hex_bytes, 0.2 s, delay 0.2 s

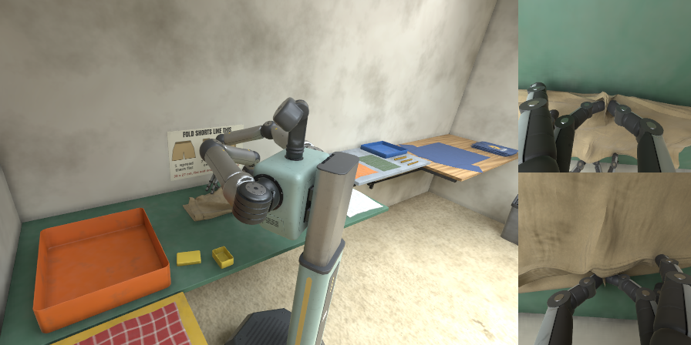R -184 806 1516, -2 100 -1, -72 -2 -70, 1, tips 0 -11 143, 23 80 144, 0 8 144, -23 85 143. L -48 804 1311, -16 97 18, -76 -1 -65, 0, tips 0 12 143, 23 -88 140, 0 -6 144, -23 -78 145. Base. Camera 830, 3 42 91, 100 -7 0

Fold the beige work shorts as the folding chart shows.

7EB88573A7FB7CE831FFF8008008008008008008008008008008008007CC88575080C7FF834FFF800800800800800800800800800800800800800800800
